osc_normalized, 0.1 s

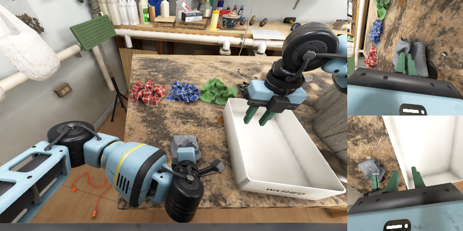R 444 -247 183, 0 1 -100, -17 -99 -1, 34. L 415 -59 49, 80 -18 -57, -59 -12 -79, 5. Base. Head 0 47. Camera 184 0 483, 68 0 -73, 0 -100 0

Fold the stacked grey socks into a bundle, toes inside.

[0.000, 0.000, 0.000, 0.000, 0.000, 0.000, 0.38, -0.030, -0.011, 0.000, -0.007, 0.000, 0.000, 0.94, 0.000, 0.000, 0.000, 0.000, 0.000]
